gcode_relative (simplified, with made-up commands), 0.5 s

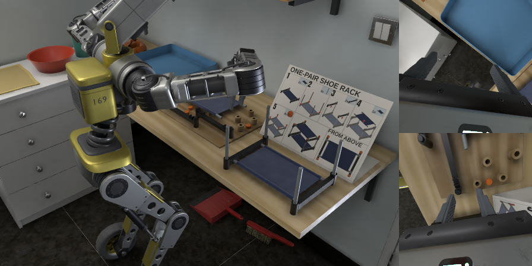R 439 -136 147, -2 19 -98, 99 14 1, 43. L 344 593 262, 18 23 -96, 55 -83 -10, 110. Base. Camera -345 -1169 859, 43 72 -55, 85 -52 -1

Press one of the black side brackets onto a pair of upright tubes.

T1 G91 G1 X-34.3 Y75.5 Z-51.4 A7.1 B1.3 C-0.4 S43.3
